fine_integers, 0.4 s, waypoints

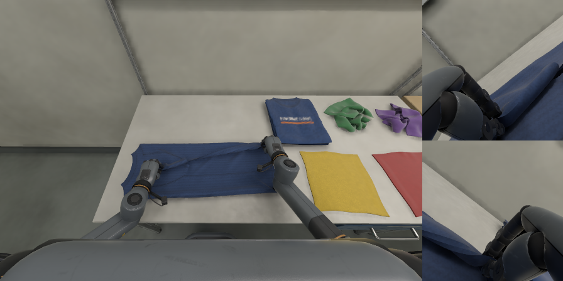R 553 -263 849, 50 0 -87, 87 -1 50, 0, tips 15 37 124, 24 51 125, 6 53 127, -13 47 121. L 429 230 853, 49 -1 -87, -87 0 -49, 0, tips 16 -37 124, 24 -51 125, 6 -50 126, -13 -48 121. Base. Head 0 55. Camera 122 0 1507, 57 0 -82, 0 -100 0
55314,-26261,84885,19403,19201,5180,0,1510,3711,12357,2386,5148,12498,560,5290,12714,-1260,4731,12054,42854,23024,85271,-19301,19438,-5176,0,1633,-3678,12404,2382,-5117,12516,560,-5020,12582,-1261,-4753,12105,0,0,0,-6,9591

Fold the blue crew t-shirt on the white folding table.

55341,-26297,84920,19411,19244,5148,0,2265,7647,10203,2186,2848,11288,560,3601,11756,-1236,4880,12104,42769,23063,85111,-19368,19511,-5099,52,2298,-7704,10219,2178,-2615,11247,560,-3671,11801,-1269,-4894,12101,17,0,-2,0,9590
